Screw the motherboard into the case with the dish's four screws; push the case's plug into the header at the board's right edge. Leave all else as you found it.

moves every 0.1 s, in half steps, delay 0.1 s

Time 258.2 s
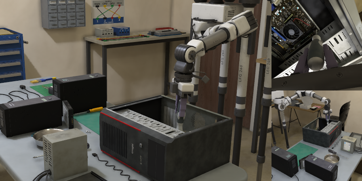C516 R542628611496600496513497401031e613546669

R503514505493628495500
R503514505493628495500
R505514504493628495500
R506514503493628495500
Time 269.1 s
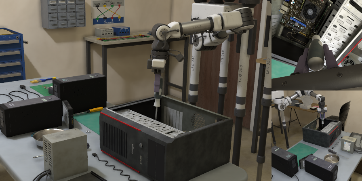C516 R520613641496600495480494402031e608543669

R483554514
R490548503
R496530500
hold
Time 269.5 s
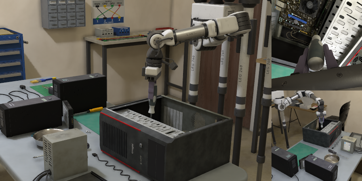C516 R516623644496600496475495403031e606547667

hold
hold
R501504497
R500508496
R500510496
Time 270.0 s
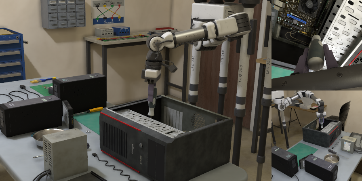C516 R516624643495600496475495403031e606547667

R499510498
R499510498
R500512500500508500500
R501508502496548498500
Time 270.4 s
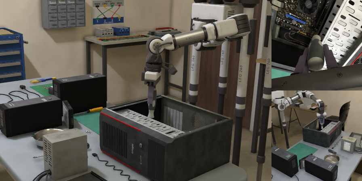C516 R516626643495600496475495403031e605548666

R502504503494590497500
R502504503493618495500
R504504502493624495500
R504504502493626495500
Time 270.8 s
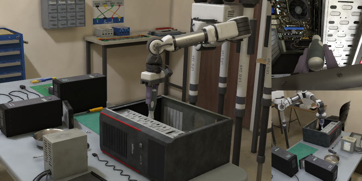C516 R516627643495600495424493435031e607552665

R505504501493626495500
R505504501493626495500
R506504499493626495500
R506504499493624495500
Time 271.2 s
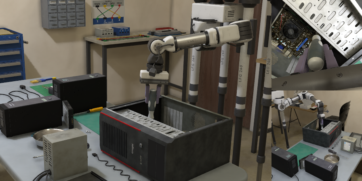C516 R517627644495600495400495505031e609554665

R505504497493624495500
R505504497492626493500
R504504495492626493500
R504504495493626495500
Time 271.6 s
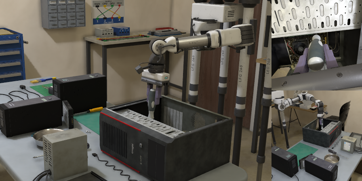C516 R518627643494600495438500578031e610558665

R503504494493624495500
R500502493492626493500
R499502494492626493500
R499502494492626493500
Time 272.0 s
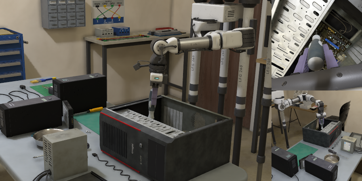C516 R518627642493600496529506596031e611562664

R497502495493624495500
R497502495492624493500
R495502496492624493500
R495502499492626493500
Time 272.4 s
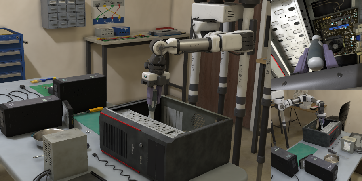C516 R518627641494600497591507541031e610564663

R495502499492626493500
R496502500492624493500
R496502500493624495500
R497502502493624495500
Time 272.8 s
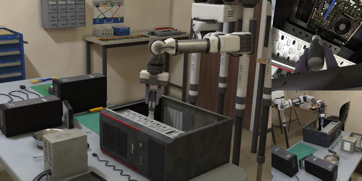C516 R517627641495600497591504459031e609566663

R497502502493618495500
R497502502494578497500
R498502501496534498500
hold
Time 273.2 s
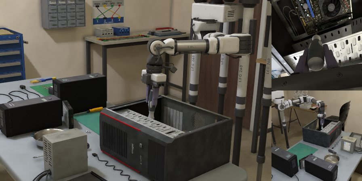C516 R516627642495600497546499411031e608566663

hold
R502496499
R502492499500492500500
R502486499503452501500
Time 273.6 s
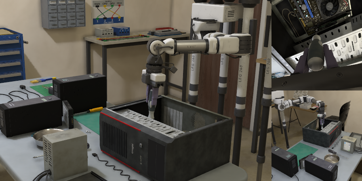C516 R516627642495600497547499412031e608566663

R503486498505406504500
R503490498507378505500
R504496500508374507500
R503500501508374507500
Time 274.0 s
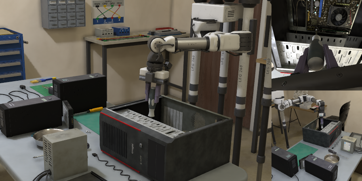C516 R517625642495600497589503455031e609564663

R504500500508374507500
R504500500507374505500
R503498501507374505500e504490502
R502498503508374507500
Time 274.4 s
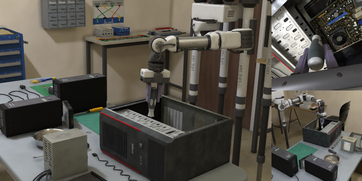C516 R518625642494600496592507539031e610562664

R502500503508372507500
R503500505508372507500
R501500506508374507500
R499498505508374507500
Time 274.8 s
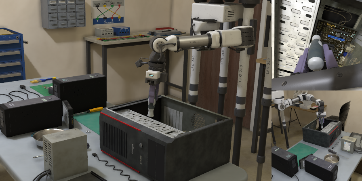C516 R518625643493600496518505598031e611558665

R498498504509372504500e497486502
R496498505509372504500
R496500505507374505500
R496500505506374506500
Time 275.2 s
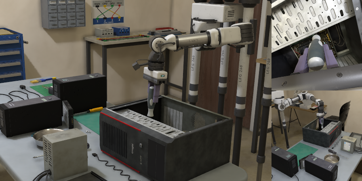C516 R517625643494600495437500577031e609555665

R498500504507374505500
R497498502508372507500
R496498500508372507500
R495498499507372505500e488482503
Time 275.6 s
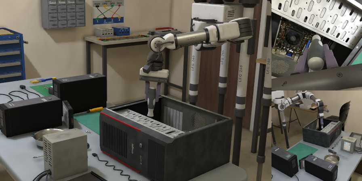C516 R517625644494600495400494501031e608550666

R495498499507374505500
R495498499507374505500
R496500498508374507500
R495498496508372507500
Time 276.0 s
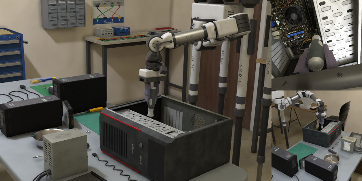C516 R516624643495600495427493432031e606547666

R498498497507380505500
R497498499504422502500
R500500500503468501500
R500500500501494502500
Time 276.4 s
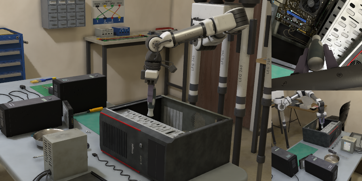C516 R515624643496600496485495401031e604542668

hold
hold
R502504499
R503508498
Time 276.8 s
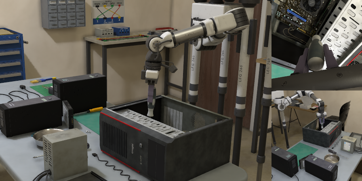C516 R515625643495600496486495401031e604542668

R504512500
R502510499
R500510500
R499510498499508498500
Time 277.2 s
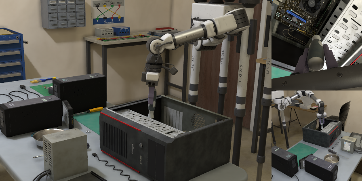C516 R516627643495600496486495401031e604543667

R499510503496548498500
R502510503494592494500
R502510503493620495500
R504510502493626495500
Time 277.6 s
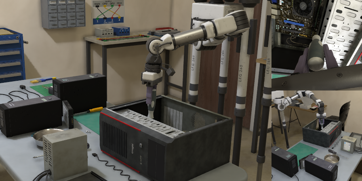C516 R516627643495600495440493421031e605546667

R505510501493628495500
R505510501492628493500
R507510500492628493500
R507510500492626493500
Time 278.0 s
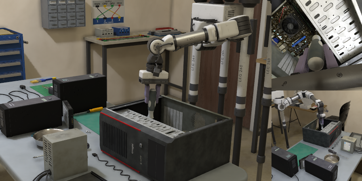C516 R517627644494600495400494495031e607550666

R508510498492626493500
R507510496492628493500
R506510494492628493500
R506510494492628493500
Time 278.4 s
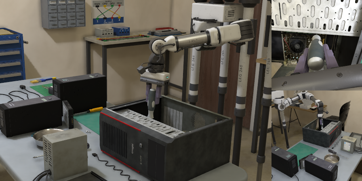C516 R518627644493600495424498565031e609553665

R505510493492626493500
R503510494492626493500
R502510492491628492500
R500510493491628492500
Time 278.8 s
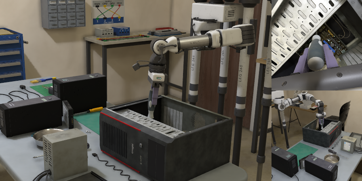C516 R518627643492600496511505599031e611558665

R499510491491628492500
R498510492492626493500
R497510495492628493500
R497510495490628494500
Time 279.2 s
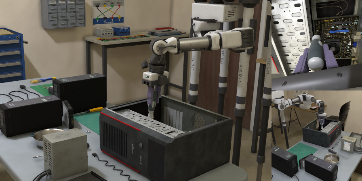C516 R518627642493600497583507556031e610561664

R496510498489628493500
R495510496491626492500
R495510499491628492500
R496510498492628493500
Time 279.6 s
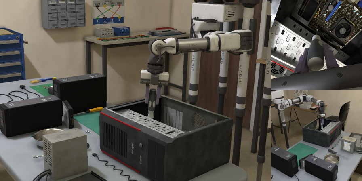C516 R517627641494600497596505472031e609564663

R497510502492628493500
R497508502492618493500
R499502503493578495500
R503496501496526498500
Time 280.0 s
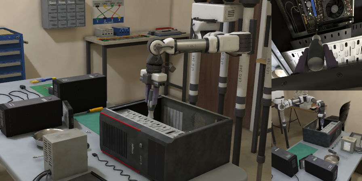C516 R516627642494600497551500414031e608565663

R506490499502460499500
R503486498505408501500
R503490498507380505500
R502496499508374507500
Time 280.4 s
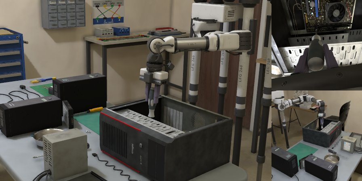C516 R517625642495600497579502439031e608563663

R504500500508374507500
R504500500507374505500
R504500500507374505500
R504498502508374507500
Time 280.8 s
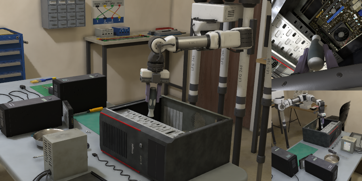C516 R517625642494600497595506532031e609560664

R504500502508374507500e506492503
R502500503507372505500
R500500504507372505500
R499498505507374505500
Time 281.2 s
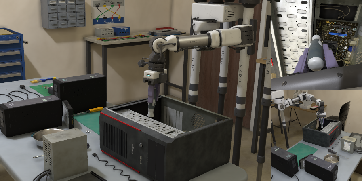C516 R518625642494600496546506589031e610558664

R499500505508374507500
R499500505508374507500
R499500505508372507500
R498498504507372505500
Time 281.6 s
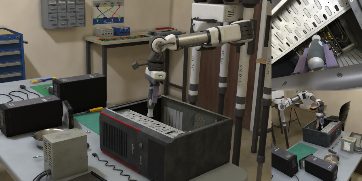C516 R518625643494600495452501588031e609553666

R496498505507372505500e490482503
R495500503507374505500
R494498501508374507500
R496498500508374507500e490484503
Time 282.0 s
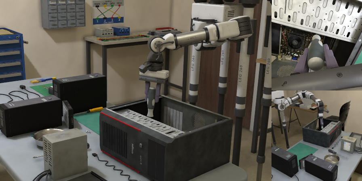C516 R517625644494600495405496531031e608550666

R496498500507372505500e494504497
R495500499507372505500
R494498497507374505500
R496498498507374505500
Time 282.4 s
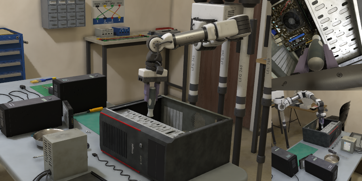C516 R516625643495600495422493438031e606547666

R496498498507374505500e490478506
R498500497507380505500
R498500497505420504500
hold
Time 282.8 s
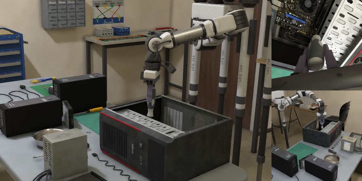C516 R515625643496600496487495401031e603543667

hold
R500498500500500500500
hold
R503500501
R506506499
R506510499501500502500
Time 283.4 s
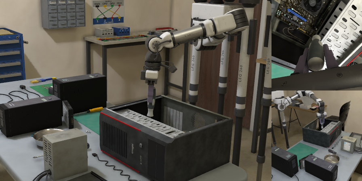C516 R515625643496600496489495401031e604543667

R504510500
R500510500
R500510500
R497510499
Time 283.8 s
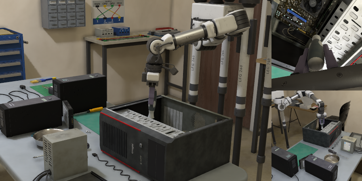C516 R516627643495600496489496401031e605544667

hold
R500506500
hold
hold
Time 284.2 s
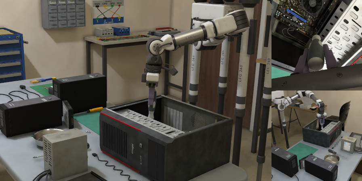C516 R516627643495600496489496401031e604544667

R499506503496548498500
R500508504494596497500
R503508505493626495500
R505508504493628495500
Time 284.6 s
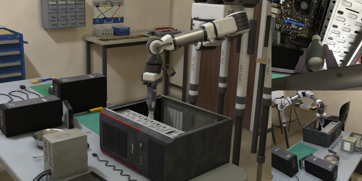C516 R516627643495600496442494419031e605547666

R504508502493628495500
R504508502493628495500
R505508501493628495500
R506508499493628495500
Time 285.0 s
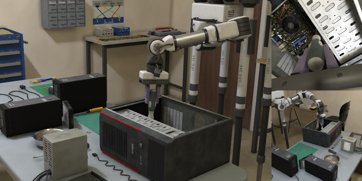C516 R517627644495600495400494493031e608551666

R506508499493628495500
R505508497493628495500
R505506497493630495500
R504506495493630495500
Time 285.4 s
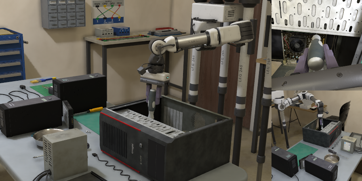C516 R518627644494600496430499572031e610555665

R504506495493628495500
R501506495492628493500
R499506494492628493500
R499506494492628493500
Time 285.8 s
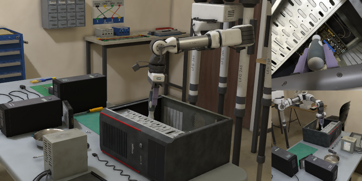C516 R518627643494600496499504600031e611558665

R499506494493628495500
R499506494493628495500
R497506495492628493500
R495506496492628493500
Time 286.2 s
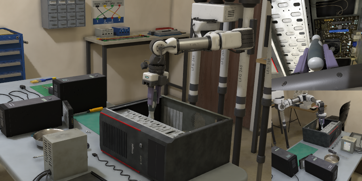C516 R518627642494600496583507556031e610562664

R495506499492630493500
R495506499492630493500
R496506500492628493500
R496506500492628493500
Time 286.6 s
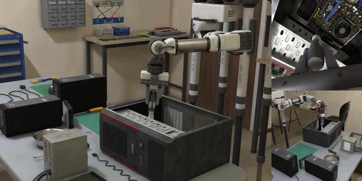C516 R517627641494600496598505482031e609563663

R497506502492628493500
R497504502493620495500
R498498501495580496500
R501492502499528498500
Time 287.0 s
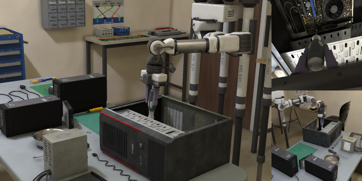C516 R516627642494600496554500416031e609565663

R503486501503460501500
R503486498505408504500
R503490498507380505500
R503496498507374505500
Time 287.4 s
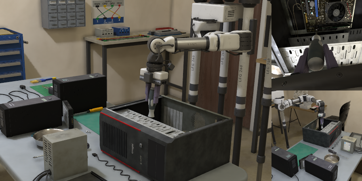C516 R517625642495600496579502438031e609563663

R504498500508372507500
R504500500508372507500
R504500500508374507500
R504500502507374505500e501492502
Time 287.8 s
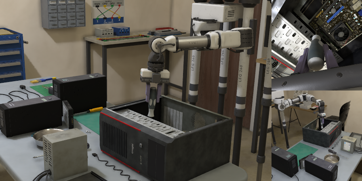C516 R518625642494600496595507531031e610560664

R502498503507374505500
R500500504508374507500
R500500504508374507500
R503500505508372507500
